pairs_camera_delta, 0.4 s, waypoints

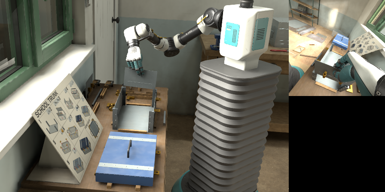R -17 -122 1727, 23 93 27, -10 30 -95, 0, tips 15 40 124, 24 52 126, 5 52 125, -9 38 59, -21 38 54. Base. Camera 765, 4 -92 -38

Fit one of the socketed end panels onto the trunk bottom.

position x=-2 y=+6 z=+3 rotation rx=-0.3 ry=+1.3 rz=-2.3 thumb thumb_x=+3 thumb_y=+17 thumb_z=-7 index index_x=-2 index_y=-9 index_z=-3 middle middle_x=+0 middle_y=-7 middle_z=-4 ring ring_x=+0 ring_y=+0 ring_z=+0 little little_x=+1 little_y=+0 little_z=+0 | base forward=+0 left=+0 turn_left=+0.0
